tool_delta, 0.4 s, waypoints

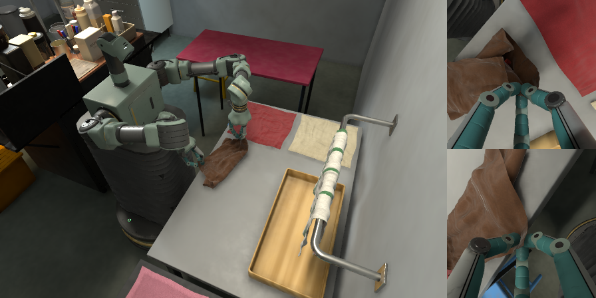R -145 980 835, 52 82 -24, -75 57 33, 0, tips 0 -10 145, 6 4 143, -6 5 144. L 34 889 910, 0 100 0, 58 0 82, 0, tips 0 7 149, 8 -4 149, -8 -4 150. Base. Camera 1769, -3 73 68, 100 4 0

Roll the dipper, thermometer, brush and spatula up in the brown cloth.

R499498498500500500499t500507497i493496496m507495496 L500500500500500500510t500483491i479511487m521511487
